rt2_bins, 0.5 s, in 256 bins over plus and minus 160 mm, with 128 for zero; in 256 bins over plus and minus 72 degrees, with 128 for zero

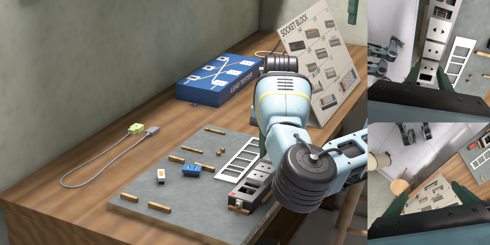R 428 61 324, 0 0 -100, 0 100 0, 110. L 326 437 73, 1 0 -100, 88 47 1, 41. Base. Camera -617 1253 733, 77 -47 -42, -52 -85 0

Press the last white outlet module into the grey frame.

0 128 128 128 128 128 128 0 128 128 117 128 128 128 188 128 128 128
